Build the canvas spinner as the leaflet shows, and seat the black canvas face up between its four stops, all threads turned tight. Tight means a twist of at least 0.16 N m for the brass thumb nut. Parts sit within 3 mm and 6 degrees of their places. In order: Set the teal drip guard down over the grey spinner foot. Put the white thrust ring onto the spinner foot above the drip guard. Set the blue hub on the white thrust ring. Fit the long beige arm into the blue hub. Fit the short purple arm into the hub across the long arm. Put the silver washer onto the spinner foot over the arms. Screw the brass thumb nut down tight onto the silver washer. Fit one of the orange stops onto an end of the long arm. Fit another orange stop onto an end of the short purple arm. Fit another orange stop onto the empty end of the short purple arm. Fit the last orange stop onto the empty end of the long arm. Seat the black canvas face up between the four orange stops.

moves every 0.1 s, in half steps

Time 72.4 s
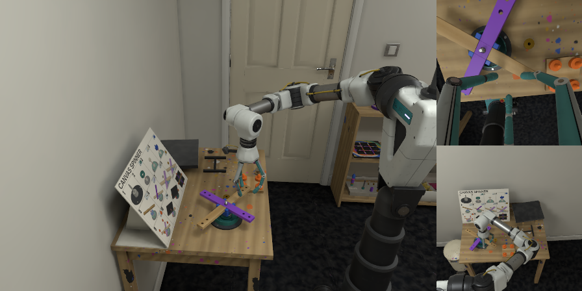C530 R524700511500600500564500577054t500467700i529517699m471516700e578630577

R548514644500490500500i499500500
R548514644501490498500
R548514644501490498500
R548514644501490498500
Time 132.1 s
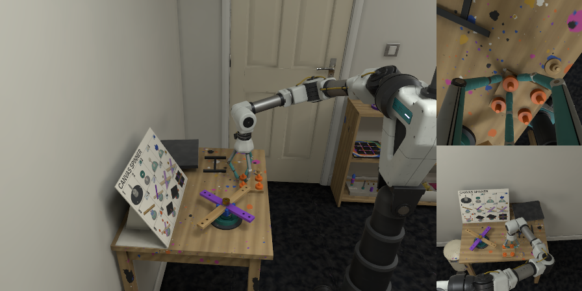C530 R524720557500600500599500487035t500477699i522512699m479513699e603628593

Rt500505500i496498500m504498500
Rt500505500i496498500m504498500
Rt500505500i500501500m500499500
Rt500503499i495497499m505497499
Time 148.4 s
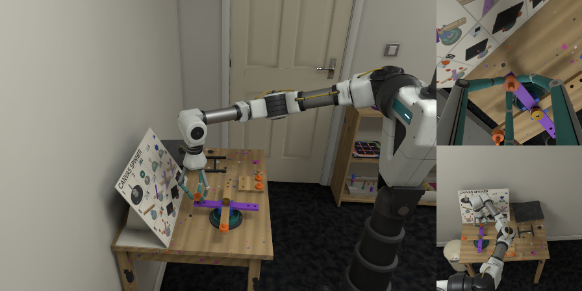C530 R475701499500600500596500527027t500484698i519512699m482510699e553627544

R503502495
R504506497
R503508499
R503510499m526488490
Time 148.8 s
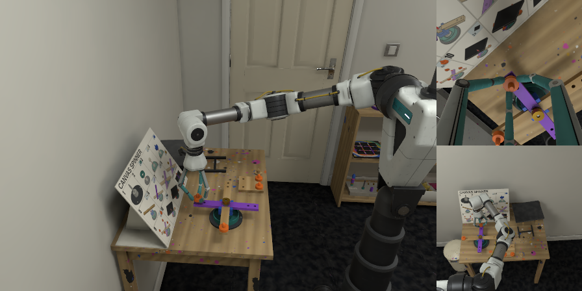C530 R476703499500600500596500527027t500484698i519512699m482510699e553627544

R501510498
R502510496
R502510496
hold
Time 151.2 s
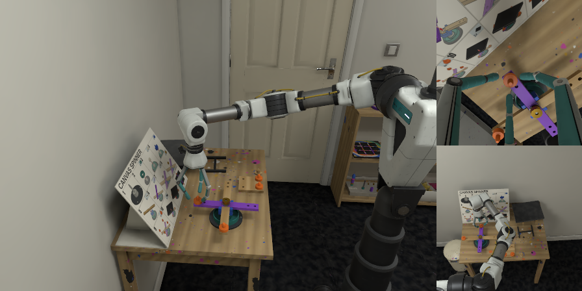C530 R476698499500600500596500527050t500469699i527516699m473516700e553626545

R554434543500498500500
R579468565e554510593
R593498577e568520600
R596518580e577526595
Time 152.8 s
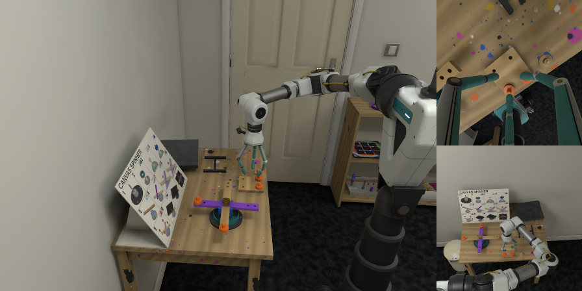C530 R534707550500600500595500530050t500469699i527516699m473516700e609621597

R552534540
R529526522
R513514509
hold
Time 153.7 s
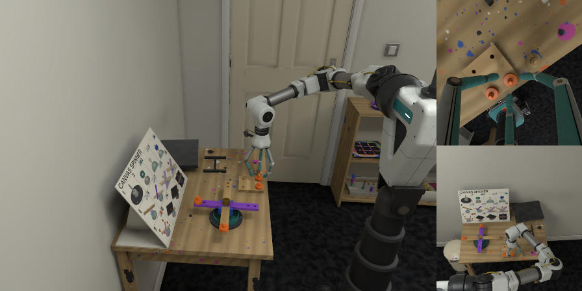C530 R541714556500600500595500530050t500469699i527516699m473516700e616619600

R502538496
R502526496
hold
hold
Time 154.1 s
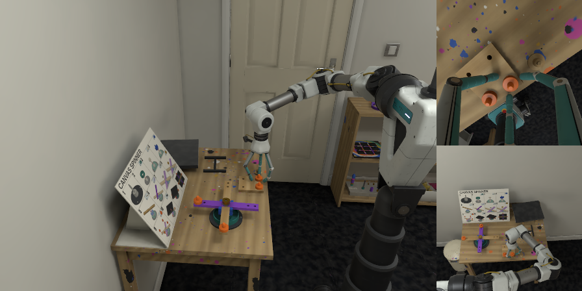C530 R541720556501600500595499530050t500469699i527516699m473516700e615622599

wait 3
Rt500503500i498499500m502498500
Rt500505500i496497500m504497500
Rt500505500i496497500m504497500
Rt500505500i496497500m504497500
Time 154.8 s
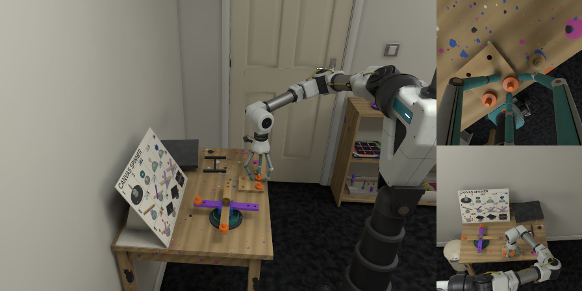C530 R541720556500600500595500530042t500473699i524514699m476514699e615622599

Rt500505500i496498500m504498500
Rt500505500i496498500m504498500
Rt500505500i496498500m504498500
Rt500505500i496498500m504498500
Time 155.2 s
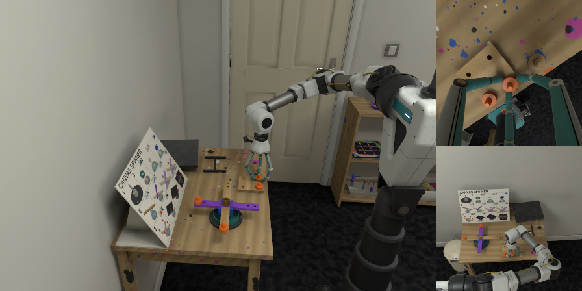C530 R541720556500600500595500530032t500479699i520511700m480511700e615622599

Rt500505500i499500500m501500500
Rt500506498i491495497m509495497
Rt500513495i482489493m518489493
Rt500518493i474484489m526484489
R503496499i475485490m525486490
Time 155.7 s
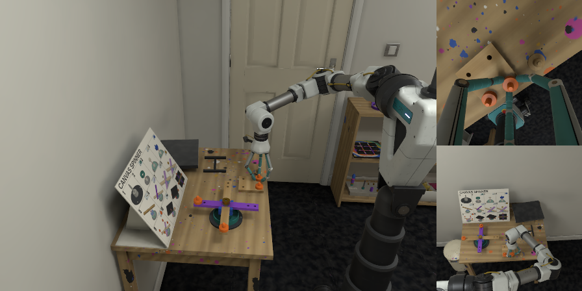C530 R541720556500600500595500530028t500482699i519511699m482511699e615622599

R503488499
R501478498i475486490
R502462496
R500448491
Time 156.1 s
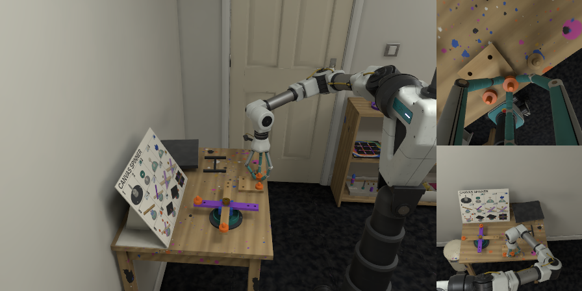C530 R541717556500600500595500531027t500483698i519511699m482511699e615621599

R496440464
R489440429
R484452400500502500500
R480464384
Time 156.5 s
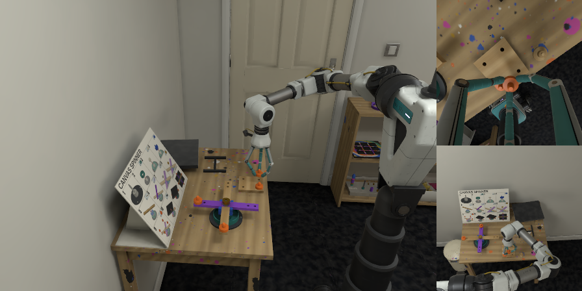C530 R540708547500600500595500530027t500483698i519511699m482511699e611621598

R480474377
R480476376500502500500
R480478376
R480478376500502500500e418532445
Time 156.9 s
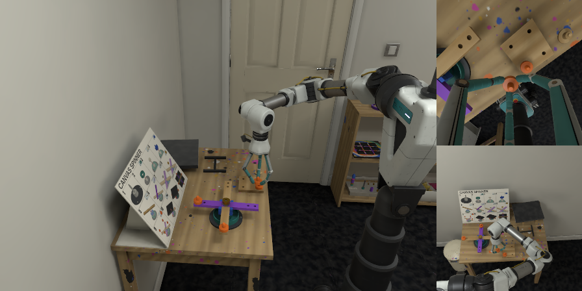C530 R536704526500600500596500529027t500483698i519511699m482511699e597629590

R480480376
R480480377500502500500
R481484383
R484488391499502502500
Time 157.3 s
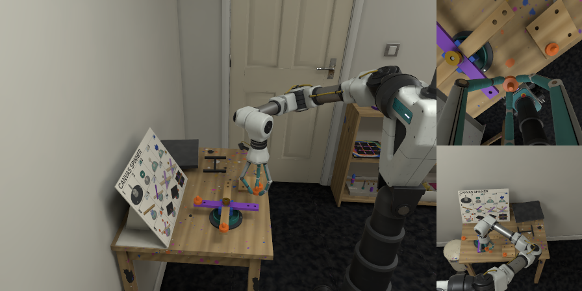C530 R532701505500600500596500528027t500483698i519511699m482511699e582635578

R488494413499502502500
R492502440
R496504469
R500502487t500516495i474486490m525487490
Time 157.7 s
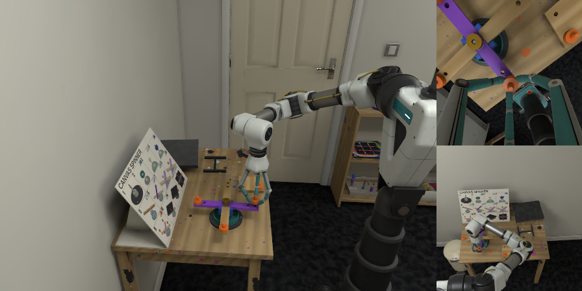C530 R530701493500600500596500527027t500483698i519511699m482511699e575638569

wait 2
R502498496
hold
R502500496
R502504496
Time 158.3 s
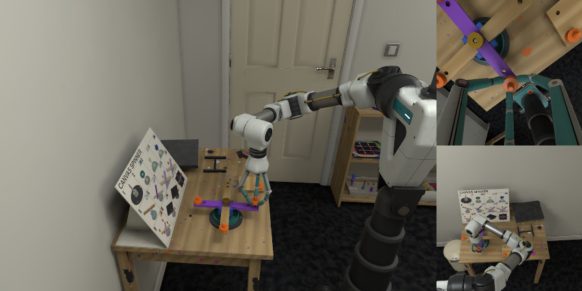C530 R530701493500600500596500527027t500483699i519511699m482511699e575638569

R502508496
R501510498
R501510498
R501510498
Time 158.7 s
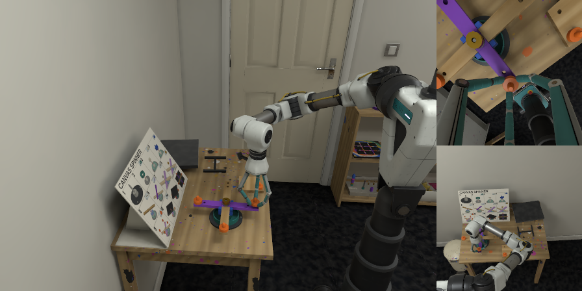C530 R530703493500600500596500527027t500483699i519511699m482511699e575639569

R503508499
R502506501
R503504504
R503506504
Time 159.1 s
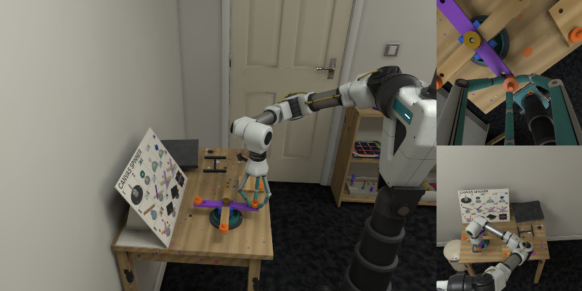C530 R530705493500600500596500527027t500483699i519511699m482511699e576639569

R503506504
hold
Rm526488490
hold
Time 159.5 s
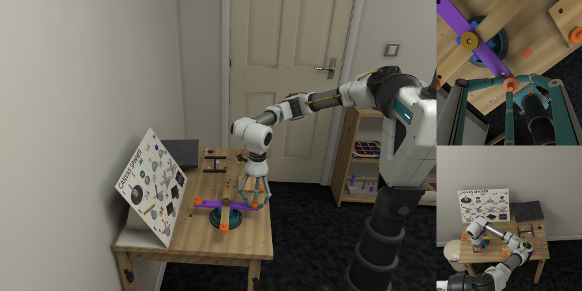C530 R530706494500600500596500527027t500483699i519511699m482511699e576639569

hold
Rt500508498i486493496m513493496
Rt500499500i499500500m500499500
Ri501500500m499500500
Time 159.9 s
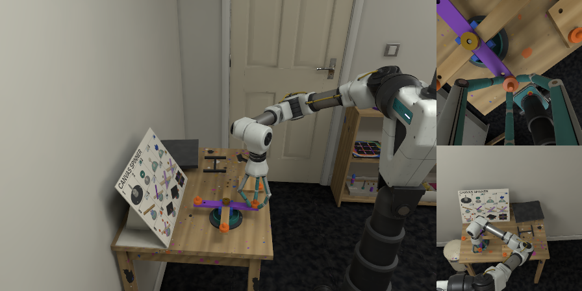C530 R530706494500600500596500527030t500481699i520512700m481512699e576639569

Rt500499500i501501500m499501500
Rt500499500i501501500m499501500
Rt500498500i502501500m498501500
Rt500489500i507504500m493504500
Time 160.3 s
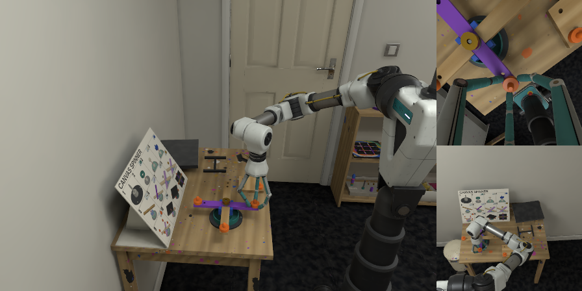C530 R530706494500600500596500527035t500479699i522513700m479513700e576639569

hold
Ri504502500m495502500
hold
Rt500499501
hold
R501488498
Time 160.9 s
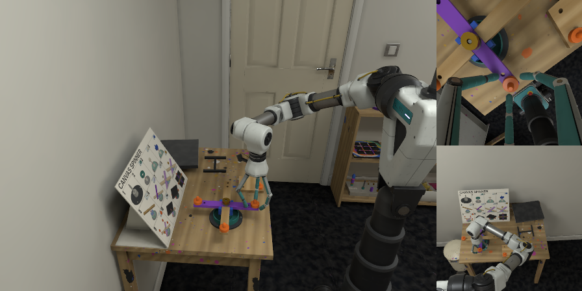C530 R530706494500600500596500527050t500469700i527516700m473516700e576639569

R501474498
R502450501
R504424505
R508420524
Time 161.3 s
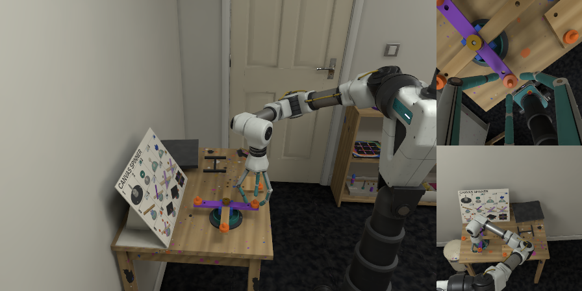C530 R530699494500600500596501527050t500469700i527516700m473516700e575637570

R515438559501502498500
R521472591501504498500
R525502609
R528524613500504500500
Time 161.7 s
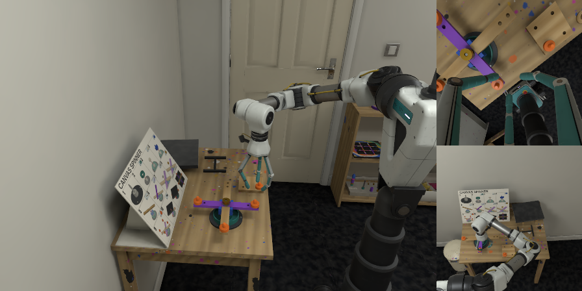C530 R533692507500600500597500526050t500469700i527516700m473516700e583631580

R528534613
R526538612500504500500
R527542610501504498500
R524550602
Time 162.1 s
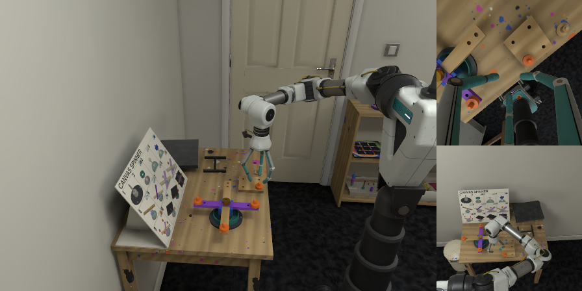C530 R537699527500600499597500524050t500469700i527516700m473516700e598627591

R520560589502504501500
R516562566
R510554539
R505538516
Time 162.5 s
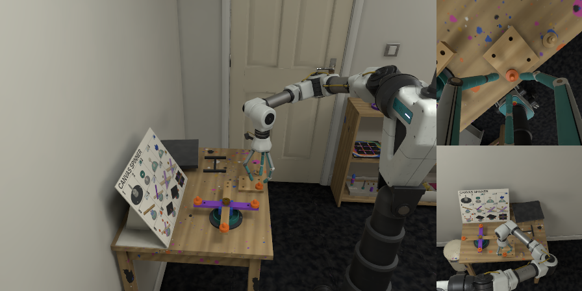C530 R540709540500600500598500522050t500469700i527516700m473516700e608625596

hold
R503506499
hold
hold
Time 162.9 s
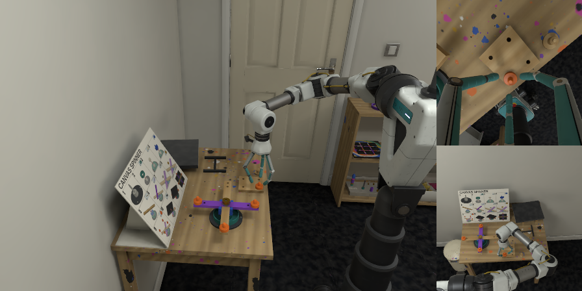C530 R540712541500600500598500522050t500469700i527516700m473516700e608625596

hold
R501514498
R501530498
R501542498
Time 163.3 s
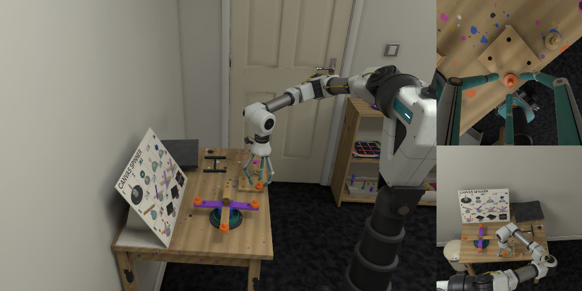C530 R540715541500600500598500522050t500469700i527516700m473516700e608626595

R501540498
R502526496
R502512496500500500500
hold
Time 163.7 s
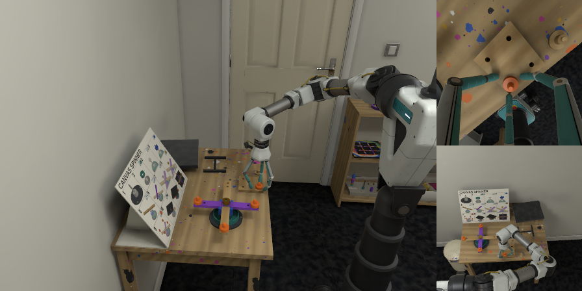C530 R540720541500600500598500522050t500469700i527516700m473516700e608628595

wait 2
Rt500504500i497498500m503499500
Rt500506500i495497500m505497500
Rt500506500
Rt500506500i495497500m504497500
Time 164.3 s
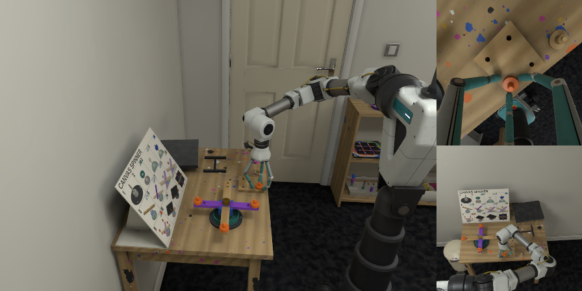C530 R540720541500600500598500522040t500474700i523513700m477513700e608628595

Rt500506500i495497500m504497500
Rt500506500i495497500m504498500
Rt500506500i495497500m505498500
Rt500502499i498499499m502499499
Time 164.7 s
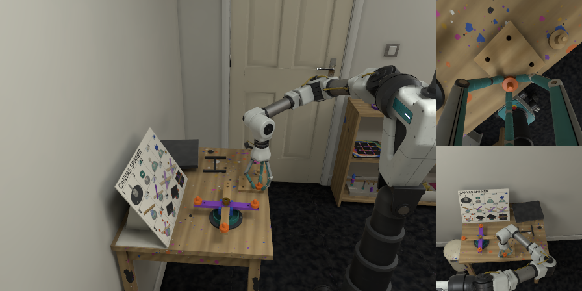C530 R540720541500600500598500522030t500481700i520511700m480511700e608628595

Rt500508497i489494496m511494496
Rt500515494i480489492m520488492
R501496498t500520493i474485490m525485490
R501488498
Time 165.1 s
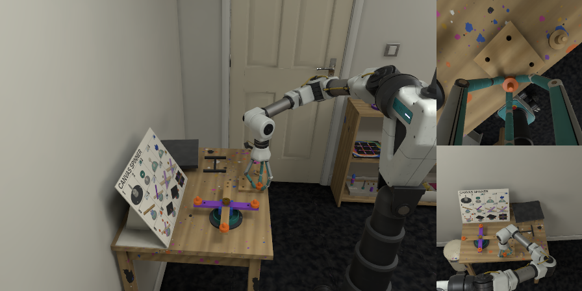C530 R540720541500600500598500522027t500483699i518511699m481511699e608628595

R501476498t500518494m525485490
R499456497i475486490
R489438495
R459432484500498500500
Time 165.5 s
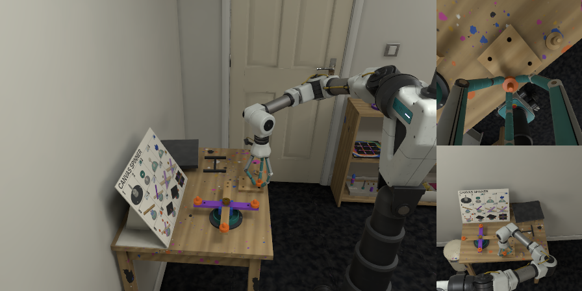C530 R539714541500600500598500522027t500483699i518511699m481511699e608626595

R424434473500496500500
R394444462500494500500
R381452460500494500500
R382462458500494500500
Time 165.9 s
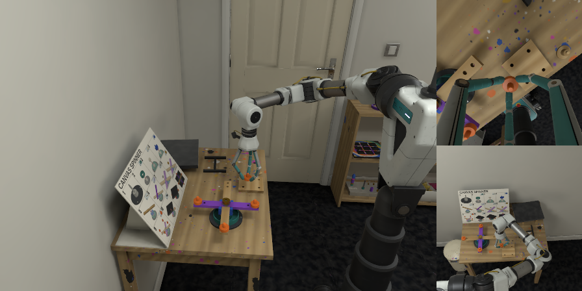C530 R524704535500600500597500525027t500483699i518511699m481511699e595629589

R389470461502494501500
R413484469
R438494477
R468500488
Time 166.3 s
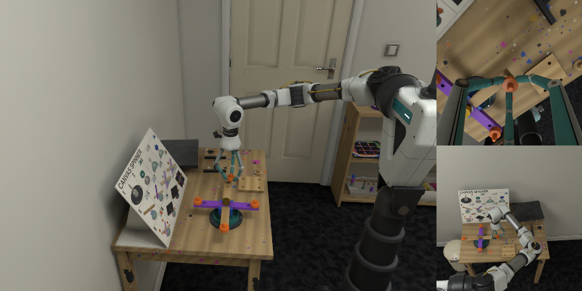C530 R507701530501600500596499527027t500483699i518511699m481511699e581630579

hold
hold
R501498498
hold
hold
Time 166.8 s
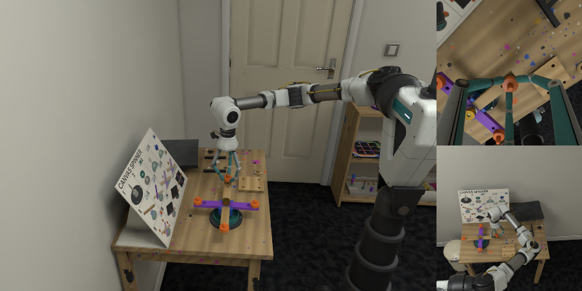C530 R505701530500600500596500527027t500483699i518511699m481511699e580630578

hold
R503498499
R503500499t500517494m526486490
R503504499
R501508498
R501510498
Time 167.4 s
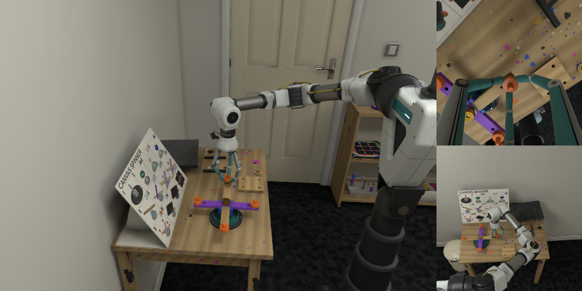C530 R505702530500600500596500527027t500483698i518511699m481511699e580630578

R502510496
R502508496
R502508496
R502508496i474487490
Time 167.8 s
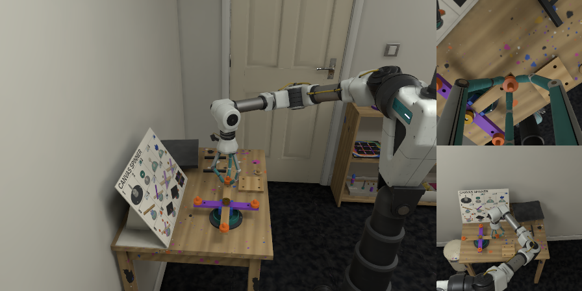C530 R505704530500600500596500527027t500483698i518511699m481511699e580631578

R504508497
hold
R503500499
hold
hold
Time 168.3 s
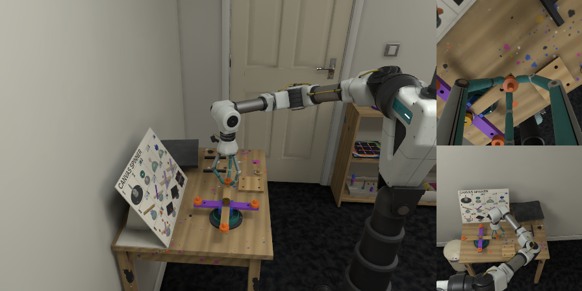C530 R505706530500600500596500527027t500483698i518511699m481511699e580632578

Rt500508498i487493496m513493496
Rt500499500i500500501m500500501
Ri501500500m499500500
Rt500499500i501501500m499501500
Rt500499500i501501499m499501499
